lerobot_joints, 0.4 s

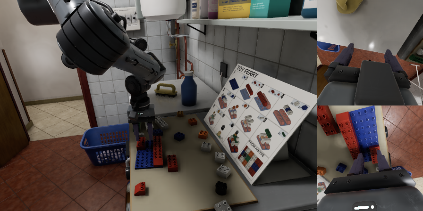R joints 31 55 -81 116 -62 -45 56, 234 -233 69, 0 0 -100, -99 16 0, 39. L joints -24 0 2 124 2 -100 -4, 294 260 137, 0 0 -100, 0 -100 0, 94. Torso joints 642. Base. Camera 205 -878 474, 13 91 -40, 98 -17 -7
{"right_j1.pos": 30.8, "right_j2.pos": 54.6, "right_j3.pos": -80.8, "right_j4.pos": 116.3, "right_j5.pos": -62.3, "right_j6.pos": -45.5, "right_j7.pos": 55.9, "right_grip.pos": 42, "left_j1.pos": -23.6, "left_j2.pos": -0.4, "left_j3.pos": 1.9, "left_j4.pos": 124.0, "left_j5.pos": 2.4, "left_j6.pos": -100.4, "left_j7.pos": -4.2, "left_grip.pos": 100, "t1.pos": 641.9, "forward.pos": 0.0, "left.pos": 0.0, "turn_left.pos": 0.0}

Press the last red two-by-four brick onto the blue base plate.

{"right_j1.pos": 34.3, "right_j2.pos": 61.8, "right_j3.pos": -79.1, "right_j4.pos": 110.3, "right_j5.pos": -57.9, "right_j6.pos": -35.0, "right_j7.pos": 45.3, "right_grip.pos": 42, "left_j1.pos": -23.6, "left_j2.pos": -0.3, "left_j3.pos": 1.9, "left_j4.pos": 123.9, "left_j5.pos": 2.4, "left_j6.pos": -100.3, "left_j7.pos": -4.2, "left_grip.pos": 100, "t1.pos": 642.5, "forward.pos": 0.0, "left.pos": 0.1, "turn_left.pos": 0.0}
